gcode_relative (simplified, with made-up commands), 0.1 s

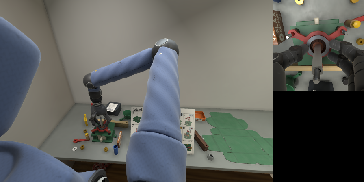R 621 135 123, 0 -1 -100, 1 100 -1, 44, tips 0 -34 176, 15 33 178, -15 33 178. Base. Camera 10 -239 798, 84 16 -51, 19 -98 -1

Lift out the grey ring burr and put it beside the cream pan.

G91 G1 X0.2 Y0.0 Z-1.1 A0.0 B0.0 C0.0 S44.0
